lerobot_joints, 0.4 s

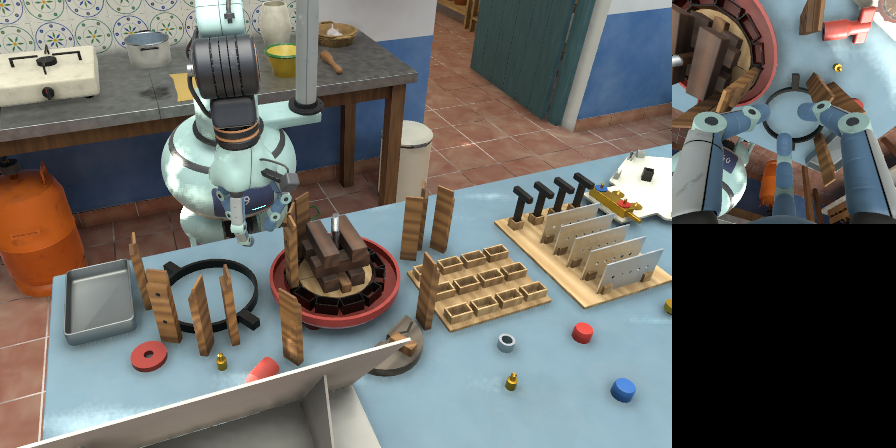R joints 9 18 98 4 58 78, 474 -62 201, -1 4 -100, 2 -100 -4, 33, tips 0 -25 146, 22 12 146, -21 13 146. Torso joints 280. Base. Camera 1129 -180 687, -75 29 -59, 36 93 1
{"j1.pos": 8.8, "j2.pos": 17.8, "j3.pos": 97.6, "j4.pos": 4.1, "j5.pos": 57.9, "j6.pos": 78.2, "grip.pos": 24, "thumb_x.pos": 0.0, "thumb_y.pos": -24.8, "thumb_z.pos": 146.2, "index_x.pos": 21.5, "index_y.pos": 12.3, "index_z.pos": 146.4, "middle_x.pos": -21.0, "middle_y.pos": 12.7, "middle_z.pos": 146.1, "t1.pos": 280.0, "forward.pos": 0.0, "left.pos": 0.0, "turn_left.pos": 0.0}

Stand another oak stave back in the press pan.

{"j1.pos": 15.0, "j2.pos": 24.2, "j3.pos": 92.2, "j4.pos": 5.6, "j5.pos": 56.8, "j6.pos": 71.8, "grip.pos": 24, "thumb_x.pos": 0.0, "thumb_y.pos": -24.7, "thumb_z.pos": 146.2, "index_x.pos": 21.2, "index_y.pos": 12.7, "index_z.pos": 146.2, "middle_x.pos": -20.9, "middle_y.pos": 12.6, "middle_z.pos": 146.3, "t1.pos": 280.0, "forward.pos": 0.1, "left.pos": 0.0, "turn_left.pos": 0.0}
